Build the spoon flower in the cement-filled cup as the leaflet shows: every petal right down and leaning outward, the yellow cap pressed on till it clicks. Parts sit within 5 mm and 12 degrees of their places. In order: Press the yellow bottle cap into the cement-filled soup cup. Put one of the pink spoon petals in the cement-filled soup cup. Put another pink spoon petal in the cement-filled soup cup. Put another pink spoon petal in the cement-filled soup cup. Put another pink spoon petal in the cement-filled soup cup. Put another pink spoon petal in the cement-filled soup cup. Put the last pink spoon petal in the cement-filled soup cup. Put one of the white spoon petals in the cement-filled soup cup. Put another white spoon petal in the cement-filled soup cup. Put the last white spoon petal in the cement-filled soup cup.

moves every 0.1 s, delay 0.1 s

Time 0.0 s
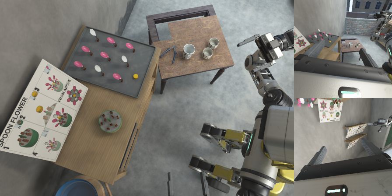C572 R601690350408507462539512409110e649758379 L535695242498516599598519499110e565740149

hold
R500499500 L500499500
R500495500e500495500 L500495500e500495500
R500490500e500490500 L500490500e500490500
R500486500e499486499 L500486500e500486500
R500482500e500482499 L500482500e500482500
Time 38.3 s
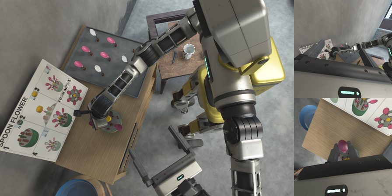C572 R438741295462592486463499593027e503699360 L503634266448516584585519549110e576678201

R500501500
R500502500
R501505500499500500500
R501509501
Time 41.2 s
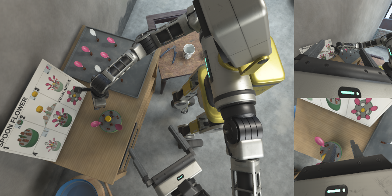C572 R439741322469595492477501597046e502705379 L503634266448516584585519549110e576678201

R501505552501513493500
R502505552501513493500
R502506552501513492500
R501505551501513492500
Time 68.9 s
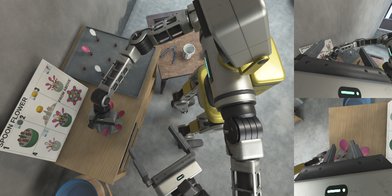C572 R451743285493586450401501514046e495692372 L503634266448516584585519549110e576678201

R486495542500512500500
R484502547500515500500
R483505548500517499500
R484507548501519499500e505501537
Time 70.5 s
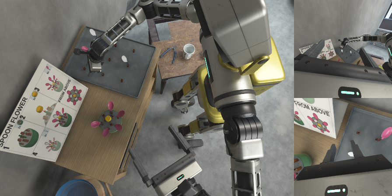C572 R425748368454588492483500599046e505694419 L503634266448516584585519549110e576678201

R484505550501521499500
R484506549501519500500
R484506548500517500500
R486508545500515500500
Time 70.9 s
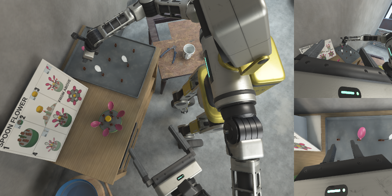C572 R419751389455589507515500599046e506694421 L503634266448516584585519549110e576678201

R489509536500511500500
R492510525500506500500e496497497
R496506513500503500500
hold
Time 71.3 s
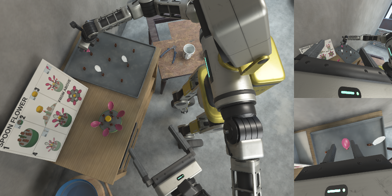C572 R414755406457589514532500595046e505693420 L503634266448516584585519549110e576678201

R500500500
hold
R500502500
R500511500
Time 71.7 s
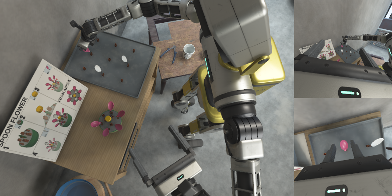C572 R414755407457589515533500594046e505693419 L503634266448516584585519549110e576678201

R500520500
R500521500
R500517499
R500512500
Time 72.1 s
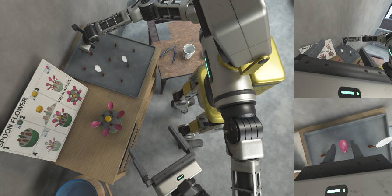C572 R413763407457589515533500594046e505695417 L503634266448516584585519549110e576678201

R500508500
hold
hold
R501500500500500500460
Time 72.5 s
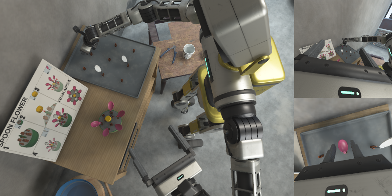C572 R413765407457589515533500594046e505697415 L503634266448516584585519549110e576678201

R501500500500500500460
R500500500500500500460
hold
hold
hold
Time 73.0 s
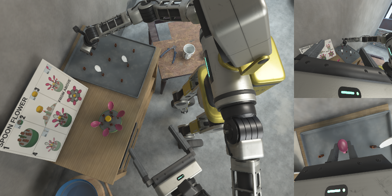C572 R414766407457589515533500594027e505697415 L503634266448516584585519549110e576678201

R500495500
R500489500
R500482500
R500478498
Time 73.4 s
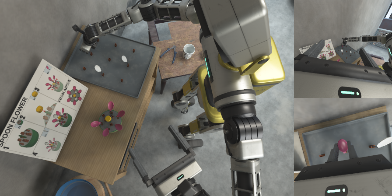C572 R414762407457589515533500594027e505696416 L503634266448516584585519549110e576678201

R503476489500501500500
R506478478500502500500
R510483466501503500500
R513488457501503500500e495500492
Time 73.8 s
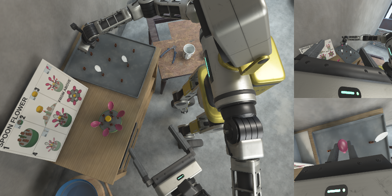C572 R415752400457589516535500594027e505694419 L503634266448516584585519549110e576678201

R514492452500504500500e493502486
R514493452500505500500e492504481
R514493452500505500500e492504478
R514493453500505500500e492504475
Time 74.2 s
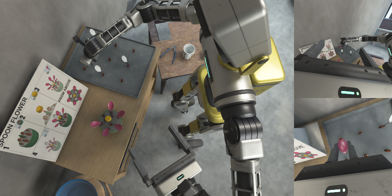C572 R421749379458589519541500591027e502695413 L503634266448516584585519549110e576678201

R513493453500506501500e492504471
R514493452500506501500e491502468
R514493452500506500500
R514493453500506500500
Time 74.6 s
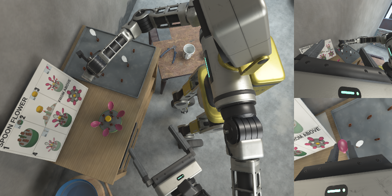C572 R427745358459588523549500587027e499696401 L503634266448516584585519549110e576678201

R514493453501505501500
R514493453501505501500
R514493453500505500500
R514493453500505500500
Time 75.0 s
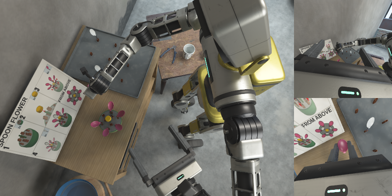C572 R433742337460588527556500583027e496696384 L503634266448516584585519549110e576678201

R513494453500504501500e502490456
R513496455500503501500
R511500464500502500500
R508503475500501500500
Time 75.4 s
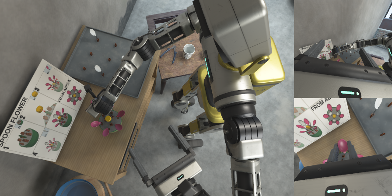C572 R439740317462587529561500579027e497693365 L503634266448516584585519549110e576678201

R504503487
hold
hold
hold
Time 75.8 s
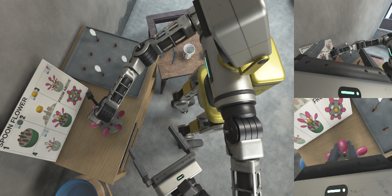C572 R440741312462587530561500579027e500691357 L503634266448516584585519549110e576678201

hold
R500505500
R501510500
R501512500
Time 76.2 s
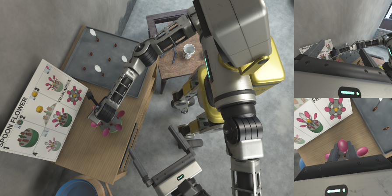C572 R440743312462587530561500579027e500692357 L503634266448516584585519549110e576678201

R500511500
R500511499
R501512499
R500511500
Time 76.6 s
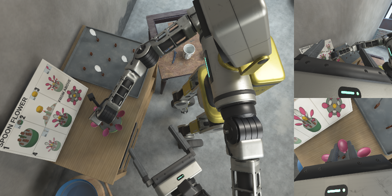C572 R440748312462587530561500579027e501693356 L503634266448516584585519549110e576678201

R500508500
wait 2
R500501500
hold
R500501500499501500519
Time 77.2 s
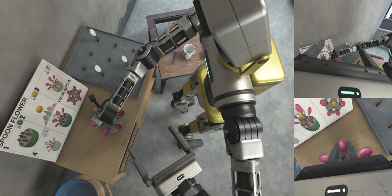C572 R440750312462587530561500579027e502694355 L503634266448516584585519549110e576678201

hold
R500501500500500500500
hold
R500499500
R500494500
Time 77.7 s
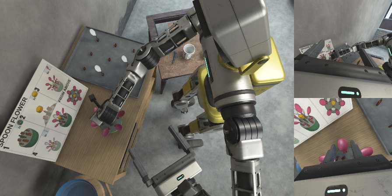C572 R441751312462588530562500579046e502695355 L503634266448516584585519549110e576678201

R500487500
R499481500
R500478502
R506481514500499500500e491501525
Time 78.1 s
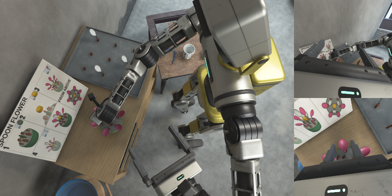C572 R440746312462588529562501579046e501693357 L503634266448516584585519549110e576678201

R511487529500498499500
R515495541499496498500
R518501546499495498500
R519505549499494498500
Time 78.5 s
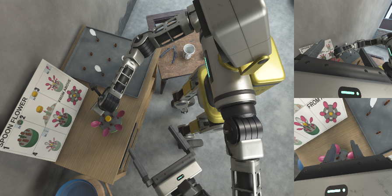C572 R445739323461588527559501581046e498697373 L503634266448516584585519549110e576678201

R519506549499494498500e508510558
R518506549500493497500
R518506548500493497500
R519506548499493497500
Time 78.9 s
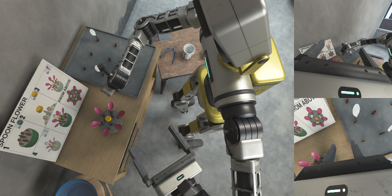C572 R453741344461589522550501586046e501702398 L503634266448516584585519549110e576678201

R519506548499493497500
R519505548499493497500
R519505548499494497500e526486550
R518506547500495497500
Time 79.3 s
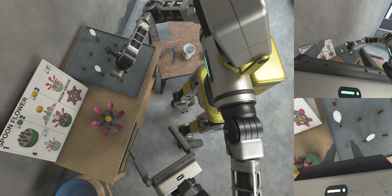C572 R462743365462591516540501592046e512701422 L503634266448516584585519549110e576678201

R517507544500495498500
R513509535500496498500
R509509525500498499500
R505506513
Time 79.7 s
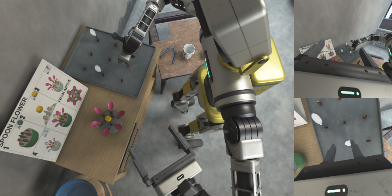C572 R469746384464593513533500594046e524694439 L503634266448516584585519549110e576678201

hold
hold
hold
R499511500
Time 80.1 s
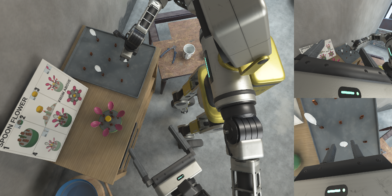C572 R470748387464593512533500594046e527692442 L503634266448516584585519549110e576678201

R499522500
R500523499
R500518499
R500512500
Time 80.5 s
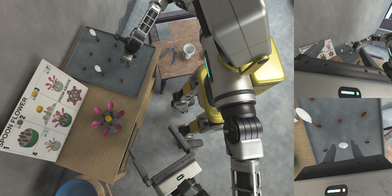C572 R470756387464593513533500594046e528695440 L503634266448516584585519549110e576678201

R501507500
R500503500
hold
hold
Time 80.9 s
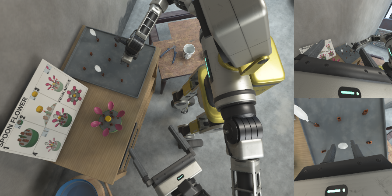C572 R470759387464593513533500594046e528697440 L503634266448516584585519549110e576678201

R500500500500500500460
R500500500500500500460
R500500500500500500471
hold
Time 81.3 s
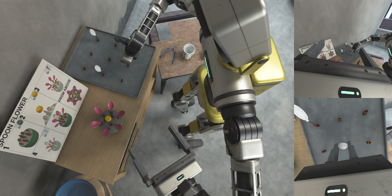C572 R470759387464593513533500594027e528697440 L503634266448516584585519549110e576678201

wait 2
R500495500
R500489500
R500482500
R500478498500499500500
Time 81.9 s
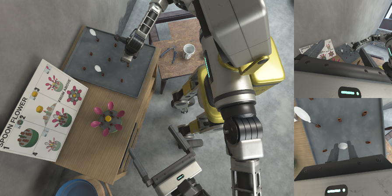C572 R470755387464593513533500594027e528696440 L503634266448516584585519549110e576678201

R499475489500495500500
R497475477500489500500
R495478464500482500500e480499486
R493482455500475500500
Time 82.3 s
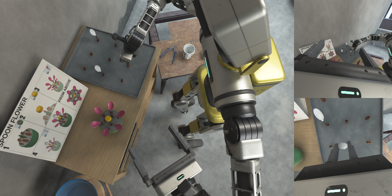C572 R469745380463592508521500598027e525694439 L503634266448516584585519549110e576678201

R493485451500469500500
R494486450500465500500
R494486449499463501500
R494486449499461501500
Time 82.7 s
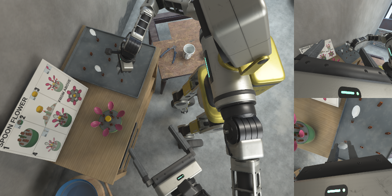C572 R466738358463592490473500596027e515694431 L503634266448516584585519549110e576678201

R494486450499459501500
R494486450499458501500
R495486450499458501500
R495486450499458501500
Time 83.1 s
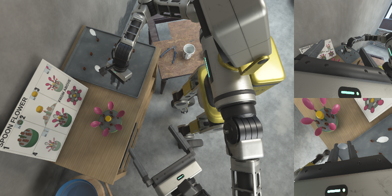C572 R463732336475592469422500563027e505693420 L503634266448516584585519549110e576678201

R495486450499459500500
R494485450499461500500
R494486451499464501500
R495489452499466501500
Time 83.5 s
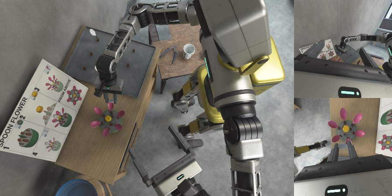C572 R460726314498591459400501507027e495688402 L502634266448516584585519549110e576678201

R495499453499471501500
R495510457500476501500
R496520472500485501500
R498523488500493501500
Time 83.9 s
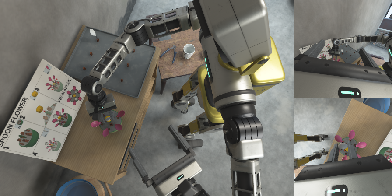C572 R458727294515591461406501466027e491683377 L503634266448516584585519549110e576678201

R498516498
hold
R500501501
hold
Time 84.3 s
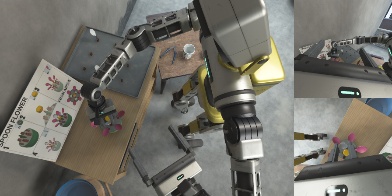C572 R458732292515591462407500463027e493685371 L503634266448516584585519549110e576678201

R500502501
R499508500500500499500
R498514500
R499516500
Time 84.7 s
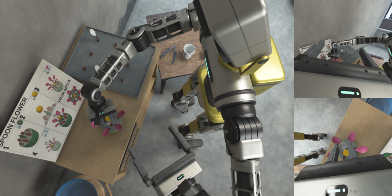C572 R458734293516591462407501463027e493686371 L503634266448516584585519549110e576678201

R499515500
R500514500
R500513500
R500511500
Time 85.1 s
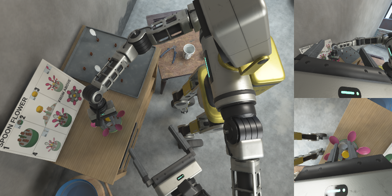C572 R457741293516591462407501463027e494688370 L503634266448516584585519549110e576678201

R500508500
R500504500
hold
hold
R500501500500500500519
